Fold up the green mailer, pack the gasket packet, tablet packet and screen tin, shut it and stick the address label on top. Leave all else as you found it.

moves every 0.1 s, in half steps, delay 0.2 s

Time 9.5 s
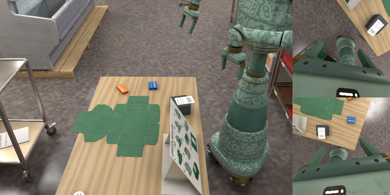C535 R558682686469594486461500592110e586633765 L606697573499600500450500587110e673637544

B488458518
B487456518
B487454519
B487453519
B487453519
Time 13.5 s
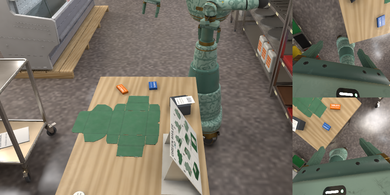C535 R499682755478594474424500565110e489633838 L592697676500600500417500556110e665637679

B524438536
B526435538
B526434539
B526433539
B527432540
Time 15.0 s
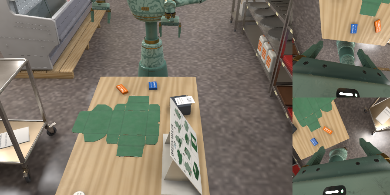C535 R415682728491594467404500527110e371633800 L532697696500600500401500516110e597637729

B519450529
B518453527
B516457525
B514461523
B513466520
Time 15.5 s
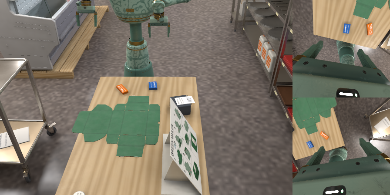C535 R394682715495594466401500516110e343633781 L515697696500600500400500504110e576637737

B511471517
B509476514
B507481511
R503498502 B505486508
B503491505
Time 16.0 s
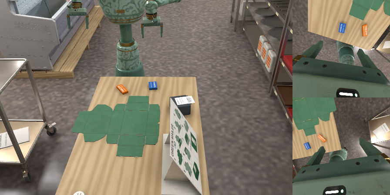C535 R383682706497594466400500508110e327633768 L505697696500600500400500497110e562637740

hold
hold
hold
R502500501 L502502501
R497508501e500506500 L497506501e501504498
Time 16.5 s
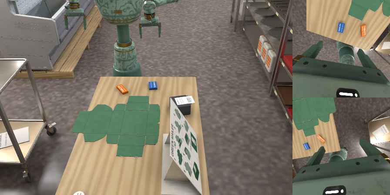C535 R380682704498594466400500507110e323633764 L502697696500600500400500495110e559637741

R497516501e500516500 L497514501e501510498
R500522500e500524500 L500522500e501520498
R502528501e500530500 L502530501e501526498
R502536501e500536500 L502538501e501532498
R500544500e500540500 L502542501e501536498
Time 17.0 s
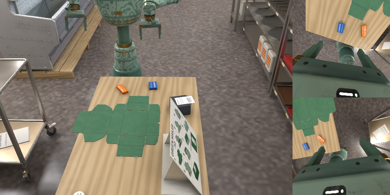C535 R380685704498594466400500507110e323636765 L502701695500600500400500495110e559639741

R500548500e500542500 L500546500e501540498
R499544502e500542500 L500544500e501540498
R499542502e500542500 L500542500e501540498
R500540500e498542499 L499540502e501538498
R500538500e499540497 L499540502e501540498
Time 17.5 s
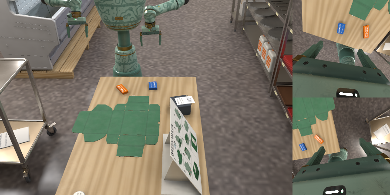C535 R381697704498594466400500507110e323647764 L503713696500600500400500495110e559649740

R500540500e499540497 L500540500e501540498
R499542502e498542499 L500542500e501540498
R501542503e498544499 L500542500e501540498
R502540501e499542497 L501540503e501540498
R500538500e499540497 L501538503e502538497
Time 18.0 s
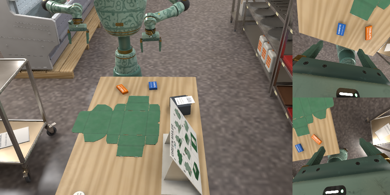C535 R381709704498594466400500507110e323658764 L503724695500600500400500495110e559660740

R500540500e499542497 L500540500e502540497
R500540500e499542497 L500540500e500542496
R500542500e499542497 L500542500e502542497
R499542502e499542497 L500542500e502540497
R499540502e498542496 L499540502e502540497
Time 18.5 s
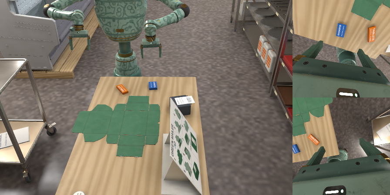C535 R381720704498594466400500507110e322670764 L503735696500600500400500495110e560671739

R500540500e498542496 L499540502e502542497
R500544500e499544497 L502544501e502542497
R500542500e498542496 L502542501e502540497
R501540503e499542495 L500540500e503540495
R501542503e499544495 L500540500e501542494
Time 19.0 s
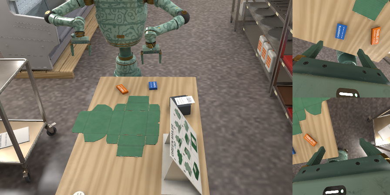C535 R381732703498594466400500507110e322682763 L503747696500600500400500495110e561683738

R500544500e498544496 L500544500e503544495
R500542500e499544495 L500542500e503542495
R500542500e499544495 L499542502e503542495
R500542500e499542495 L499542502e503542495
R500540500e497540494 L502540501e503540495
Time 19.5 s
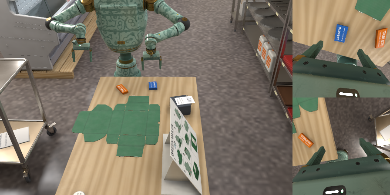C535 R381743704498594466400500507110e321693762 L503759695500600500400500495110e561694737

R499540502e497542494 L502540501e503540495
R501540503e497544494 L500542500e504542493
R502540501e497544494 L499540502e504542493
R500534500e497540494 L499534502e504538493
R499526502e497534494 L500526500e504532493
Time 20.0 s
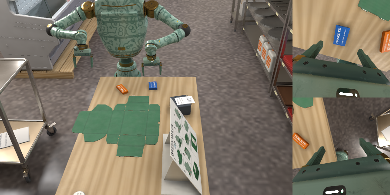C535 R381755704498594466400500507110e320705760 L503770695500600500400500495110e563705735

R499518502e497524494 L500518500e503522495
R500510500e499514497 L500510500e502512497
hold
hold
hold
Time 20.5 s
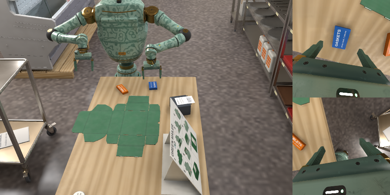C535 R381761703498594466400500507110e319713759 L503777695500600500400500495110e564713734

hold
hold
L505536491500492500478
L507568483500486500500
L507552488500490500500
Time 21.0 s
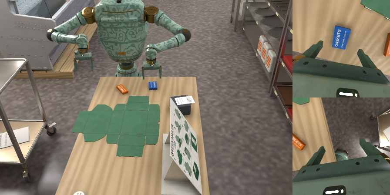C535 R381761704498594466400500507110e319713759 L503778695500600500400500495110e564713734

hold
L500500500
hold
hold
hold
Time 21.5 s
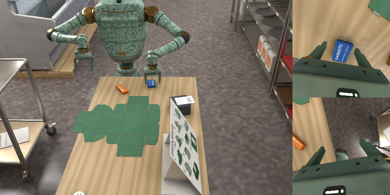C535 R381761704498594466400500507110e319713759 L504786693500600500401500489088e562717734

hold
L475500550498506499500
L456500592498512499500
L466498570500510500500
hold
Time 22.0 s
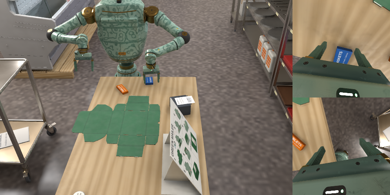C535 R381761703498594466400500507110e319713759 L500787700500600500400500492088e562717735

L498500503
hold
L500504504
L495524513
L492542521500498500500
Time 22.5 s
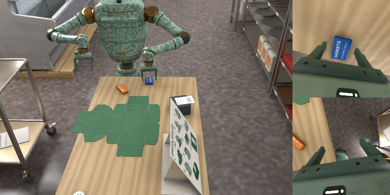C535 R381761704498594466400500507110e319713759 L497786706500600500400500495088e562718736

L495538516
L499522506
L499510502
hold
L500508500500500500460
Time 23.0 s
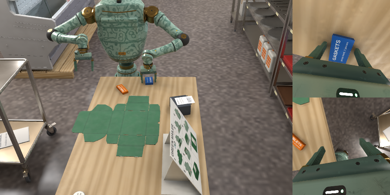C535 R381761704498594466400500507110e319713759 L496793709500600500400500494088e561722737

L500508500500500500460
L500508500500500500465
hold
L499508502
hold
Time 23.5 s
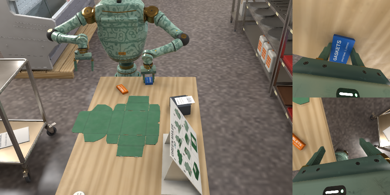C535 R381761704498594466400500507110e319713759 L496793709500600500400500494056e561722737

L499486502
L499450502
L500438500
L501464503
hold
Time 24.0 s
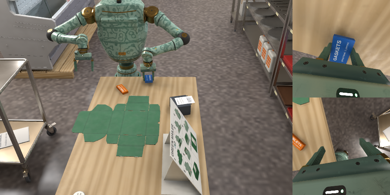C535 R381761703498594466400500507110e319713759 L496787709500600499400500494056e562720736

hold
hold
L556494500500504500500
L612488498500506500500
L636484501500506500500
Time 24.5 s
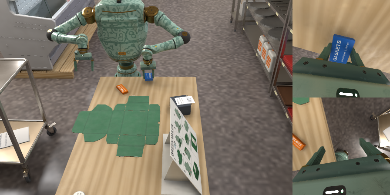C535 R381761704498594466400500507110e319713759 L497784709500600500400500494056e563718736

L636484501500508500500
L633486499501508498500
L633486499501506498500
L633486501501506498500
L634484500498508499500
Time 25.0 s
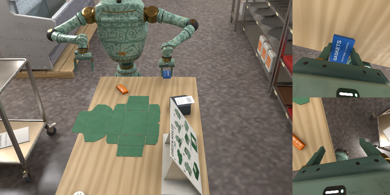C535 R381761704498594466400500507110e319713759 L533781708500600500400500501056e580704757

L634486500498508499500
L623486500501508498500
L576490500
L527496502
hold
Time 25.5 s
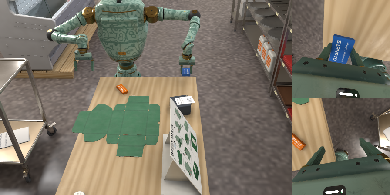C535 R381761704498594466400500507110e319713759 L568777708500600500400500507056e584692772

hold
hold
hold
B502501501
B507505504
B513509507
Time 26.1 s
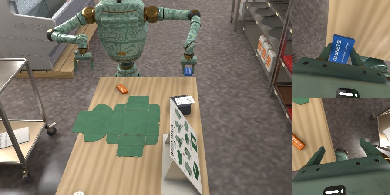C535 R381761704498594466400500507110e319713759 L569777708500600500400500508056e585692773

B516511508
B514510507
B508506504
hold
hold
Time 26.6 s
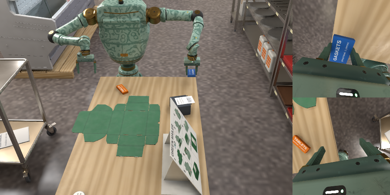C535 R387762695499594466400500505110e324713750 L575777704500600501400500505056e589692769

hold
hold
L501530498
L498558499
L498570499
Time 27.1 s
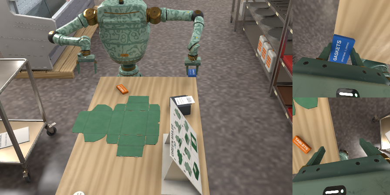C535 R388761695499594466400500504110e325713749 L576777704500600500400500505056e590692769

L501566498
L500546500
L500524500
L500510500
L499506502500500500522
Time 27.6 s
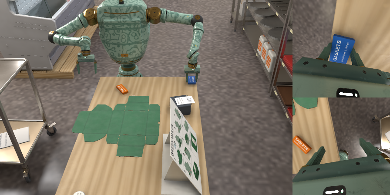C535 R388761695499594466400500504110e325713749 L576793704500600501400500505056e588698763

hold
hold
L501500498500500500500
hold
L501500498498500499495
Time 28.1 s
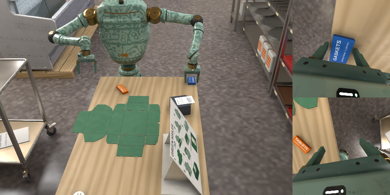C535 R387761695499594466400500504110e325713749 L576794704499600500400499505078e588699763

hold
hold
L501500503501500498504
hold
L499500502
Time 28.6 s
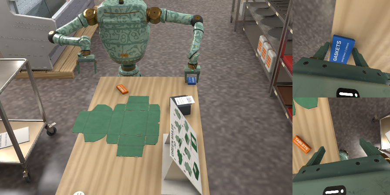C535 R387761695499594466400500504110e325713749 L576794703499600499400499506073e588699763

hold
L500474500
L500426500
L470420496500496500497
L416460488500488500500
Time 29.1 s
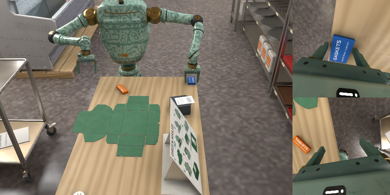C535 R388761695499594466400500504110e325713749 L576792704500600500400500506078e589698764

L380494479500484500500
L370506477500484500500
L370506480500484500500
L370504480499484502500
L369504479499482502500e459550423
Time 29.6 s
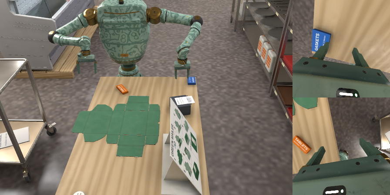C535 R387761695499594466400500504110e325713749 L554782700500600500400500495075e587700759

L370506480500482500500e449546417
L370504480500484500500
L370504480500484500500
L370504480499482502500
L370506480499484502500
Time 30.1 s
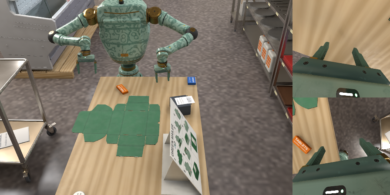C535 R387761695499594466400500504110e325713749 L518783694501600500402500480075e575714738

L370506480500484500500
L370504480500484500500
L370504480499484502500
L370504480499482502500
L372504481499482502500
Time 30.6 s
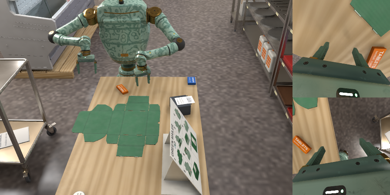C535 R387761695499594466400500504110e325713749 L483785689501600500406501465075e549723717

L370504480499484502500
L401502484499488502500
L453500493
hold
hold
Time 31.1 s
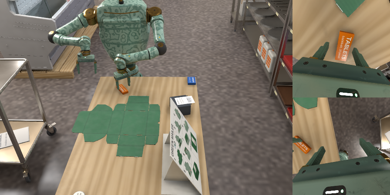C535 R387762695499594466400500504110e325713749 L449786684502600501413502451075e517724707

hold
hold
L503522499500498500500
L506544497500496500500
L505540499
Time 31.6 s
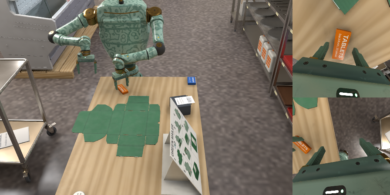C535 R387761695499594466400500504110e325713749 L448786683501600500413501451075e516724707

L503524499
hold
L502508501500500500460
L502508501500500500460
L502508501500500500469
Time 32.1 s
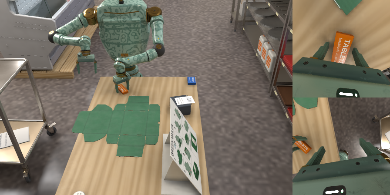C535 R387761695499594466400500504110e325713749 L449793683500600500414500449074e516728709

hold
L499488502
L499450502
L500436500
L502464501
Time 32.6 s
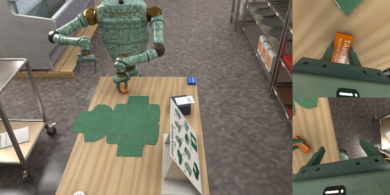C535 R387762695499594466400500504110e325713749 L449793683500600500414501450043e516728709

hold
L500498500
hold
hold
hold
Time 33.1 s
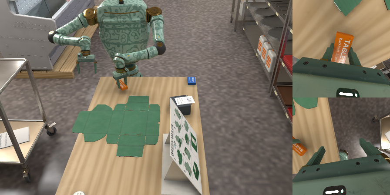C535 R387761695499594466400500504110e325713749 L449785683500600500414500449043e517723707

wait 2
L558494497500508500500
L614490490500516500500e604498517
L638488486500520500500e618496527
L637490487501520498500e610492534
L634490488501520498500
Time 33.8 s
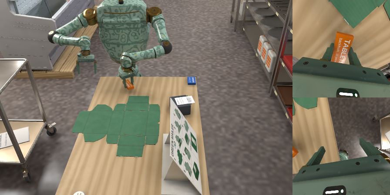C535 R387761695499594466400500504110e325713749 L464783681500600500410500456043e528723709

L637490487501520498500
L637490487501520498500
L637490487501520498500
L635490486501522498500
L633490487501520498500
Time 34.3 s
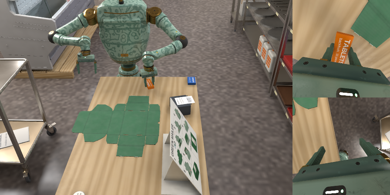C535 R388761695499594466400500504110e325713749 L501781678500600500403500474043e556719720

L634490488501520498500
L635488486500520500500
L634490488500520500500
L633490487499520497500
L633490487499520497500
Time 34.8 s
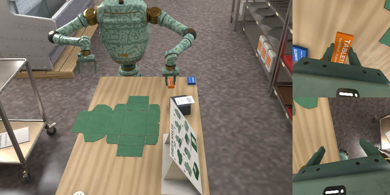C535 R388761695499594466400500504110e325713749 L538778674500600500400500493043e573712734

L624490486498520499500
L578494492
L526496499499504497500
hold
hold
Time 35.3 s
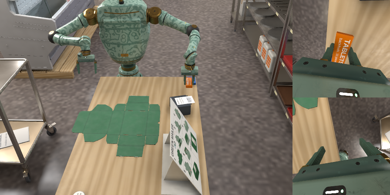C535 R388761695499594466400500504110e325713749 L566776671500600500400500508043e579709742

L500500500
L500500500
hold
hold
R501498503
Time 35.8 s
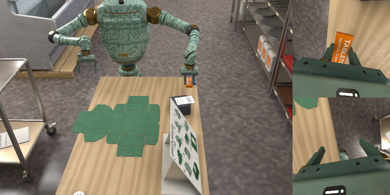C535 R388761695499594466400500504110e325713749 L566776671501600500400501508043e579709741

hold
hold
hold
L500528500
L500558500
R500500500 L500570500
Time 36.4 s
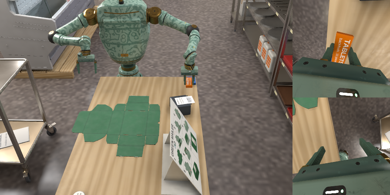C535 R388761695499594466400500504110e325713749 L566776671501600500400501508043e579709741

L500566500500500500500
L501548503
L501526503
hold
L500502500500500500522
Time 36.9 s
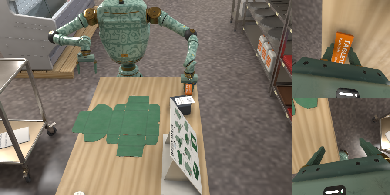C535 R388761695499594466400500504110e325713749 L566792671501600500400501508043e575716739

hold
hold
hold
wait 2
R526516451491494499460 L499450502
R554532399482490499460 L490410497497500501460
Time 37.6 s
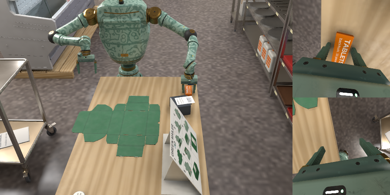C535 R388761695499594466400500504110e325713749 L566793671501600500400501508065e575716739

R564540382480488498460 L453434473487502502460
R566540383479486497460 L412482449479504504460
R564538382478486499460 L388502437475504504468
R564536382478486499461 L385502435473504503500
R566536383476488498500 L387502436472504504500
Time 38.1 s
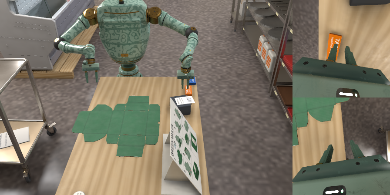C535 R400770672503589454400501496039e338724737 L556782665499600492400500510023e576713739

R566536383476488498500e581520457 L388502437472504504500
R566538383476486498500e586512455 L387502436472506504500
R559532391478486499500 L387502436469506505500
R538518434485492498500 L387502436469504505500
R515502479 L386500438472504504500
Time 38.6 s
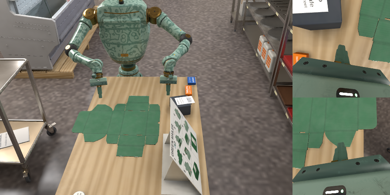C535 R417780639511579439401501484000e361731724 L526783648495595468401500514000e564721728

L385498440472504504500
L386500438470504503500e421522465
R500498500 L388502437470504503500e415518467
L394498443472504504500
L434496466482504503500
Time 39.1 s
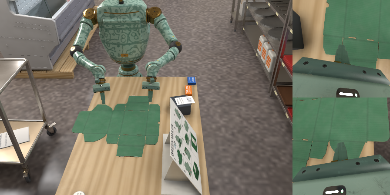C535 R422783631513574434402500480000e368731721 L495784631490583445402500518000e544729718

L477498489
hold
hold
hold
hold
